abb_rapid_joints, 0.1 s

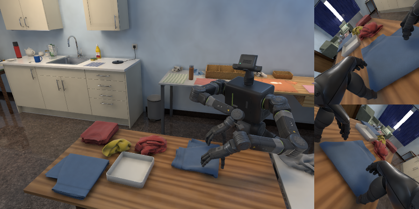R joints 107 -6 -99 97 66 -108 132, 450 78 69, 6 -4 -100, 84 -54 7, 85, tips 15 -2 125, 21 97 126, 4 98 126, -13 98 122, -28 96 107. L joints 78 42 -57 81 87 -67 -24, 616 192 68, 4 -6 -100, -58 81 -7, 84, tips 15 2 125, 21 -98 126, 4 -98 126, -13 -97 121, -28 -98 106. Torso joints 181. Base. Camera 1375 728 843, -53 -73 -42, -80 60 -2
T_ROB_R: MoveAbsJ [106.8,-6.0,-98.8,96.6,66.0,-108.2,131.9], vmax, fine, tool0;
T_ROB_R: g_MoveTo 84.7;
T_ROB_R: Set_thumb [14.8,-2.2,125.0];
T_ROB_R: Set_index [21.3,97.0,125.6];
T_ROB_R: Set_middle [4.1,98.0,125.5];
T_ROB_R: Set_ring [-12.7,98.0,121.9];
T_ROB_R: Set_little [-28.0,96.0,106.6];
T_ROB_L: MoveAbsJ [77.6,42.5,-56.5,81.1,86.8,-66.9,-24.4], vmax, fine, tool0;
T_ROB_L: g_MoveTo 84.3;
T_ROB_L: Set_thumb [14.9,1.5,125.2];
T_ROB_L: Set_index [20.6,-97.8,125.8];
T_ROB_L: Set_middle [3.8,-97.7,125.5];
T_ROB_L: Set_ring [-12.9,-97.4,121.5];
T_ROB_L: Set_little [-28.2,-98.0,105.6];
Set_torso [180.6];
Set_base [0.0,0.0,0.0];

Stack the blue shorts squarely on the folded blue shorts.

T_ROB_R: MoveAbsJ [103.0,-6.2,-100.0,97.5,62.1,-109.6,133.3], vmax, fine, tool0;
T_ROB_R: g_MoveTo 74.3;
T_ROB_R: Set_thumb [14.8,8.8,126.0];
T_ROB_R: Set_index [21.3,91.0,126.6];
T_ROB_R: Set_middle [4.1,95.0,125.6];
T_ROB_R: Set_ring [-12.7,96.2,121.9];
T_ROB_R: Set_little [-27.8,96.8,105.8];
T_ROB_L: MoveAbsJ [74.4,43.3,-56.6,82.7,86.2,-63.3,-25.0], vmax, fine, tool0;
T_ROB_L: g_MoveTo 81.8;
T_ROB_L: Set_thumb [14.9,-2.5,125.2];
T_ROB_L: Set_index [20.6,-95.8,125.8];
T_ROB_L: Set_middle [3.8,-96.7,125.6];
T_ROB_L: Set_ring [-13.0,-96.1,121.5];
T_ROB_L: Set_little [-27.6,-96.5,106.4];
Set_torso [179.7];
Set_base [0.2,-0.2,0.0];
